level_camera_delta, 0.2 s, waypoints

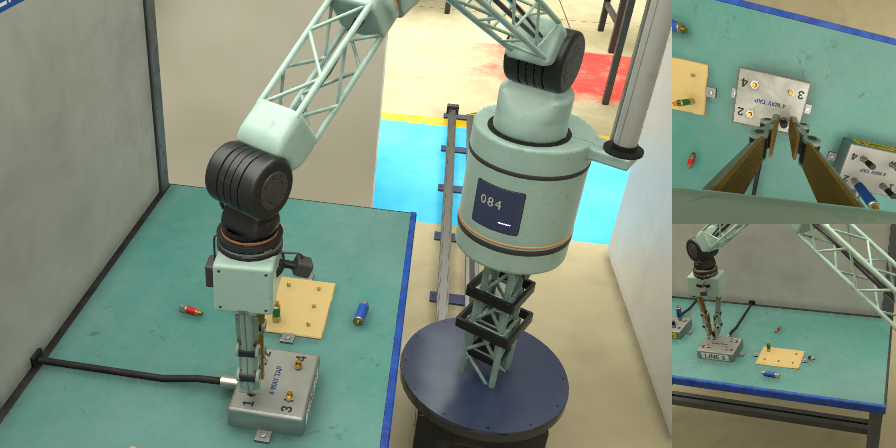R -90 808 854, 0 100 0, -8 0 -100, 20. Base. Camera 1771, 3 53 85, 100 -5 0

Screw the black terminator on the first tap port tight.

R500500500500458500500 B500500500
